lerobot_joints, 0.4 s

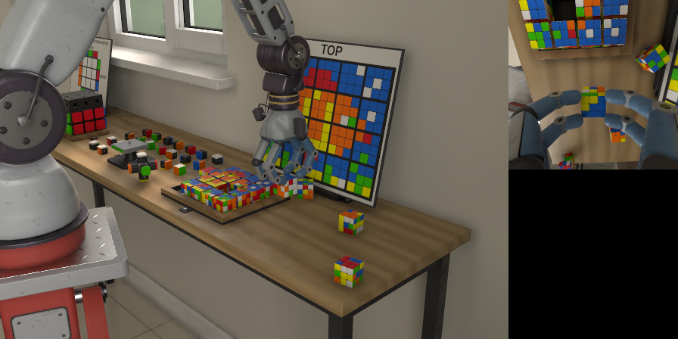R joints 71 35 114 -1 30 -1, 439 -477 866, -1 -1 -100, 34 -94 0, 29, tips 18 -22 130, 18 23 130, -18 22 130, -18 -22 131. Torso joints 415. Base. Camera -568 -62 1286, 89 -31 -34, -34 -94 -2
{"j1.pos": 71.3, "j2.pos": 34.8, "j3.pos": 114.4, "j4.pos": -0.8, "j5.pos": 30.5, "j6.pos": -0.7, "grip.pos": 23, "thumb_x.pos": 18.5, "thumb_y.pos": -22.0, "thumb_z.pos": 130.1, "index_x.pos": 18.4, "index_y.pos": 22.7, "index_z.pos": 130.5, "middle_x.pos": -18.4, "middle_y.pos": 22.3, "middle_z.pos": 130.3, "ring_x.pos": -18.4, "ring_y.pos": -22.1, "ring_z.pos": 130.5, "t1.pos": 415.3, "forward.pos": 0.0, "left.pos": 0.0, "turn_left.pos": 0.0}

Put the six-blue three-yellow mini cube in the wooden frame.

{"j1.pos": 59.0, "j2.pos": 37.0, "j3.pos": 109.8, "j4.pos": -0.1, "j5.pos": 32.9, "j6.pos": 50.3, "grip.pos": 11, "thumb_x.pos": 18.5, "thumb_y.pos": -17.7, "thumb_z.pos": 128.7, "index_x.pos": 18.4, "index_y.pos": 14.0, "index_z.pos": 127.0, "middle_x.pos": -18.4, "middle_y.pos": 14.6, "middle_z.pos": 127.6, "ring_x.pos": -18.4, "ring_y.pos": -13.8, "ring_z.pos": 126.8, "t1.pos": 415.3, "forward.pos": 0.0, "left.pos": 0.0, "turn_left.pos": 0.0}
